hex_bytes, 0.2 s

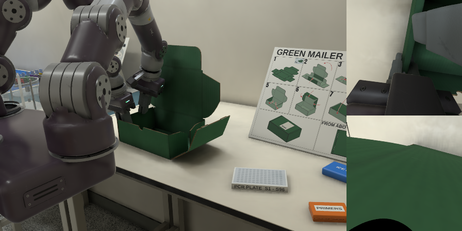R -122 359 1169, -25 93 25, 88 33 -35, 3. L -179 411 1129, 13 98 13, 71 0 -70, 14. Base. Camera 448, -2 32 95, 100 6 0

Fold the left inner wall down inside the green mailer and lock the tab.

801800810800800800EE97F380782C800800800E62800800800
